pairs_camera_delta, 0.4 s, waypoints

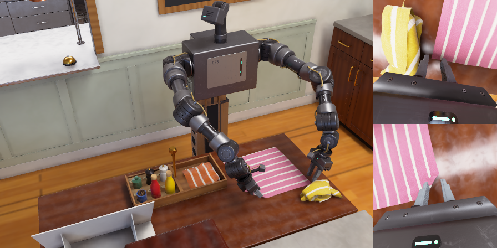R 313 299 1694, 53 58 62, 33 53 -78, 30. L 573 239 1760, -21 85 49, -33 -53 78, 30. Base. Camera 1272, -4 -82 -57

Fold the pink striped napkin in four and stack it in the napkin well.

R: position x=-32 y=-107 z=+22 rotation rx=-6.8 ry=-10.9 rz=+16.8 | L: position x=-33 y=-107 z=+22 rotation rx=+3.6 ry=+5.8 rz=-8.7 | base forward=+0 left=+0 turn_left=+0.0
